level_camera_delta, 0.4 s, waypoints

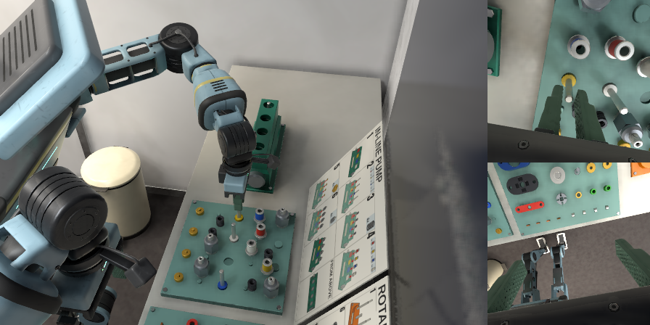R -198 604 346, 0 100 0, -17 0 -99, 110. L -20 919 819, 1 100 0, -16 0 -99, 16. Base. Camera 982, -1 69 72, 100 1 0

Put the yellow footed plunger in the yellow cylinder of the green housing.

L500496500500500500484 B500500500
